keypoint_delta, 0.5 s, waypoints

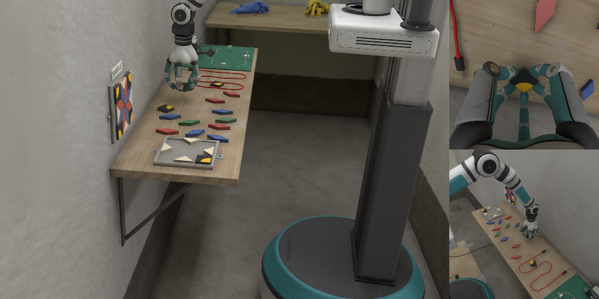R -125 589 1705, -1 100 2, -70 1 -71, 41, tips 0 -31 147, 29 -10 147, 14 20 146, -17 24 146, -24 -7 147. Base. Camera 645, 2 44 90, 100 -4 0

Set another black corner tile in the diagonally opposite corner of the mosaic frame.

R502499309499502470496499532t500505498i493502497m499495498r503496498l507501497 B500500500
